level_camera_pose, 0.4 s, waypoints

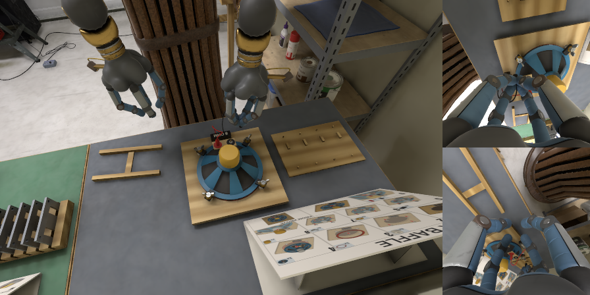R -243 474 474, 17 98 -5, 88 -13 45, 36, tips 0 -28 179, 28 0 179, 0 28 179, -27 0 179. L 36 496 435, -10 98 -15, 75 -2 -67, 4, tips 0 11 179, 11 0 179, 1 -12 179, -13 1 179. Base. Camera 621, -3 83 56, 100 4 0
R439618369517598495588487545036t500500500i500500500m500500500r500500500 L509624359490598485575498433004t500500500i500500500m500500500r500500500 B500500500

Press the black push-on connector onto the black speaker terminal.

L505623350458590487562518424000t500489493i484500491m499517490r515499491
